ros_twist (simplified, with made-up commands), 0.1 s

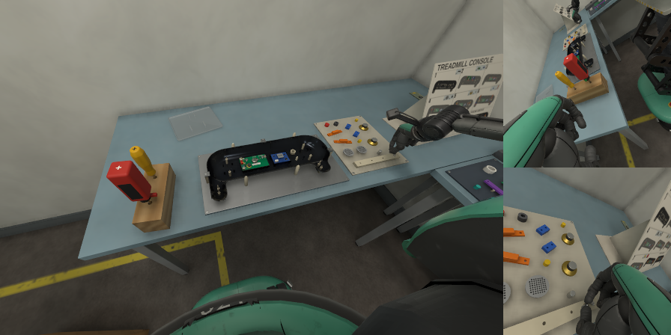R 423 -628 58, 0 -1 -100, 71 -70 0, 0, tips 18 35 106, 19 54 108, 7 44 68, -10 41 60, -21 40 54. L 342 459 223, -1 0 -100, -26 97 0, 16, tips 17 -25 107, 17 -68 108, 6 -43 74, -10 -41 66, -21 -39 59. Base. Head -15 47. Camera 117 -21 515, 59 -17 -79, -25 -97 2

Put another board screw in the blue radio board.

right_twist: {linear: {x: 0.044, y: 0.169, z: 0.100}, angular: {x: -0.01, y: -0.01, z: 0.07}}
right_gripper: {position: 0.000}
right_thumb: {thumb_x: 0.000, thumb_y: 0.000, thumb_z: 0.000}
right_index: {index_x: 0.000, index_y: 0.000, index_z: 0.000}
right_middle: {middle_x: 0.000, middle_y: 0.000, middle_z: 0.000}
right_ring: {ring_x: 0.000, ring_y: 0.000, ring_z: 0.000}
right_little: {little_x: 0.000, little_y: 0.000, little_z: 0.000}
left_twist: {linear: {x: 0.000, y: 0.000, z: 0.000}, angular: {x: 0.00, y: 0.00, z: 0.00}}
left_gripper: {position: 0.015}
left_thumb: {thumb_x: 0.000, thumb_y: 0.000, thumb_z: 0.000}
left_index: {index_x: 0.000, index_y: 0.000, index_z: 0.000}
left_middle: {middle_x: 0.000, middle_y: 0.000, middle_z: 0.000}
left_ring: {ring_x: 0.000, ring_y: 0.000, ring_z: 0.000}
left_little: {little_x: 0.000, little_y: 0.000, little_z: 0.000}
cmd_vel: {linear: {x: 0.000, y: 0.000}, angular: {z: 0.00}}
head: {pan: 0.00, tilt: 0.00}
